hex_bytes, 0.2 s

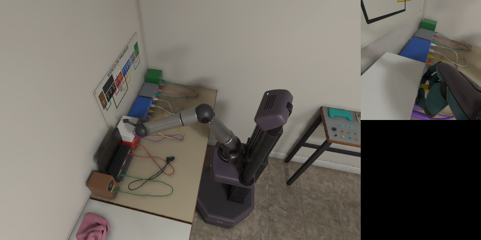R -277 1122 838, -42 90 15, 28 -3 96, 1, tips 16 37 105, 18 62 109, 7 45 63, -10 43 56, -22 42 51. Base. Camera 1220, 0 78 63, 100 0 0

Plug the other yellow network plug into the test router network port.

7AD7EF7E28E680A772FFF800800800800800800800800800800800800800800800800800800
